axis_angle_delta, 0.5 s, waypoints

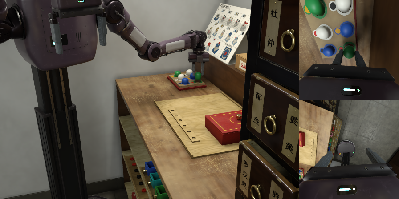R 523 -125 1341, 0 0 -100, 0 -100 0, 110. L 40 801 937, 0 0 -100, 57 82 0, 37. Base. Camera 1257 -474 1521, -73 56 -39, 61 79 -4

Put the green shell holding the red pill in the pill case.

right position: 0.0 0.0 0.0; rotation: -0.60 0.80 0.02 0.1
left position: 0.0 -0.1 -2.2; rotation: 0.63 -0.77 -0.03 0.3; gripper: 5.2
base: 0.0 0.0 0.0
